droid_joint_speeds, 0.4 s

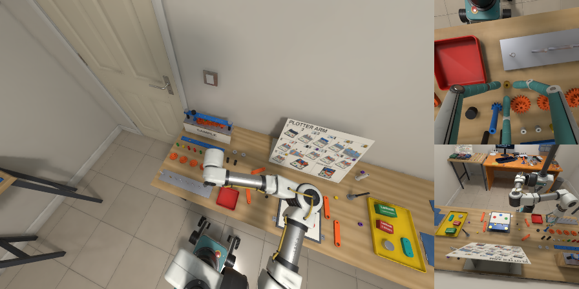R joints 109 6 -82 116 98 -95 51, 444 154 848, 0 0 -100, 50 87 0, 29, tips 0 -20 200, 18 11 199, -18 10 200. Torso joints 180. Base. Camera 241 29 1678, 44 23 -87, 47 -88 0

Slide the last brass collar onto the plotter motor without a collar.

[-0.03, 0.00, -0.04, 0.01, -0.05, 0.02, -0.01, 0.84, 0.000, 0.000, 0.000, 0.000, 0.000, 0.000, 0.000, 0.000, 0.000, 0.000, 0.000, 0.000, 0.000]
